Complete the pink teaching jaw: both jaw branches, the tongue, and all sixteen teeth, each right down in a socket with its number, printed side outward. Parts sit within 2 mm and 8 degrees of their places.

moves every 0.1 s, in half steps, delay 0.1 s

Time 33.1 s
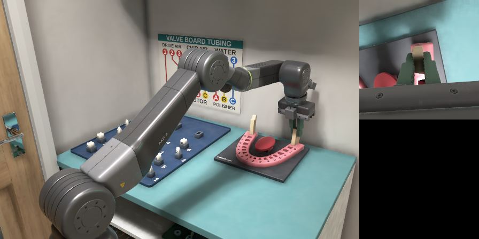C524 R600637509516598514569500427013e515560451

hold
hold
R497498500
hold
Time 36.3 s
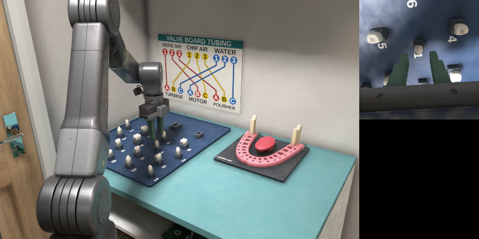C524 R476640518500600499561500579032e452524449

R500498497
hold
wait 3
R504498495
hold
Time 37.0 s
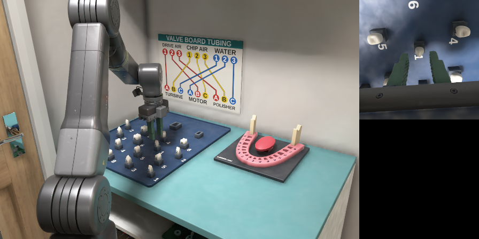C524 R476640518500600500561500579032e452524449

hold
hold
R501512498
R501524498
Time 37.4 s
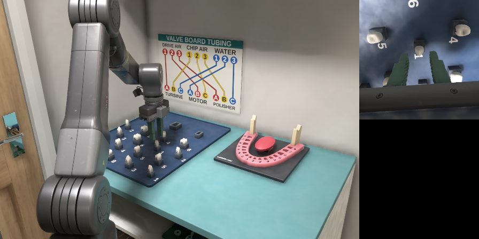C524 R476640517500600500561500579032e452524449

R501528498
R500526497
R500522497
R500514497502500501468
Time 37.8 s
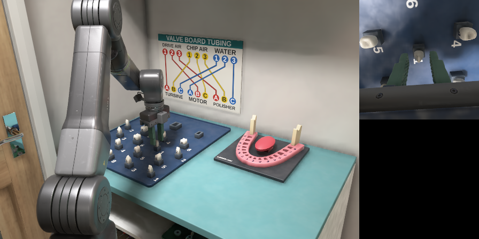C524 R476646517500600500561500579032e453527452

R501506496
hold
hold
hold
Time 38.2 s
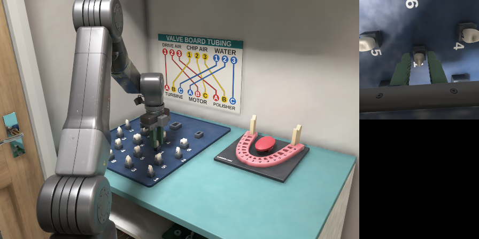C524 R476648517500600500561500579015e453527453

hold
hold
R500492497
R500482497
R500472497
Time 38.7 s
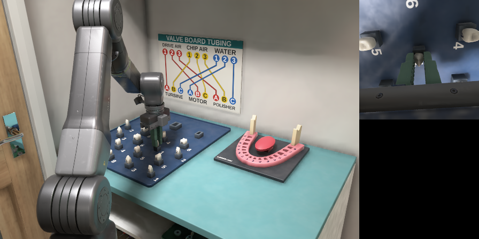C524 R476647517500600500561500579014e453527452

R504464498
R526456490
R551452479500498500500
R580454468500494500500
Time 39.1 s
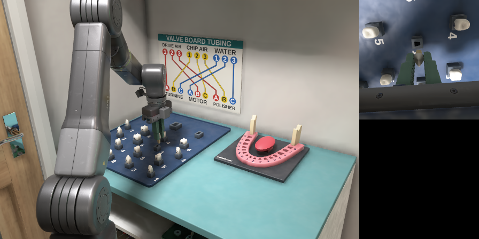C524 R480639516500600500561500579014e454524448

R603464458498494499500
R614472454500494500500
R615478452500492500500
R615484452498492499500
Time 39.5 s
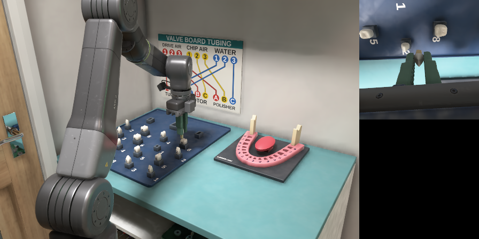C524 R503631507499600500557500582014e463521442

R617488454500494497500
R617492454500494500500
R617496454500494500500
R617502454500494497500
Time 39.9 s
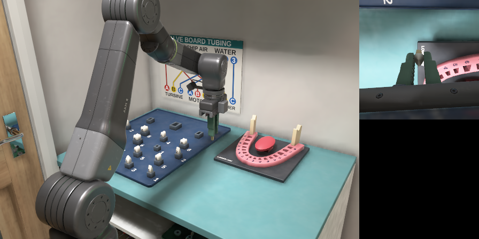C524 R529629497499600500552501585014e475522439

R613506456500492497500
R603514458500494500500
R588522464500496500500
R558526477501496498500
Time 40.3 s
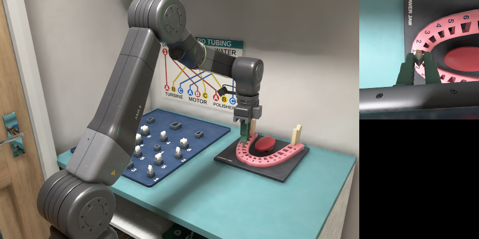C524 R556633487499600500548501588014e492529438

R527524488
R506512495
R500502497498500499500
hold
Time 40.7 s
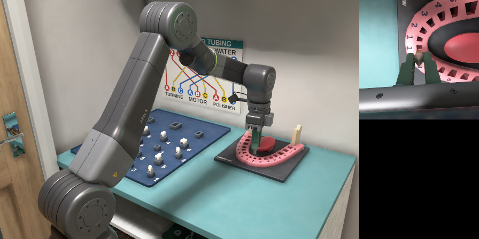C524 R560636485500600500547500588014e494531438

hold
hold
R497498500
R496498502
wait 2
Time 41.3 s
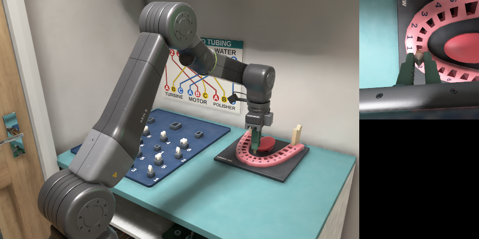C524 R559636486500600499547501588014e494531439

hold
R500508497
R500520497
R500524497
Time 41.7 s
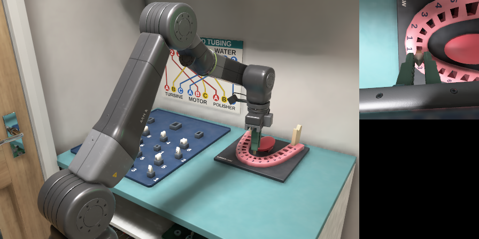C524 R559638486500600500547501588014e495532439

R498524499
R498522499
R498520499
R498516499
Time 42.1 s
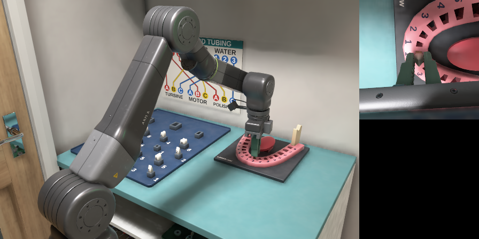C524 R560643486500600499547501588014e496533441

R498514499
R498508499
hold
hold
R498500499500500500510
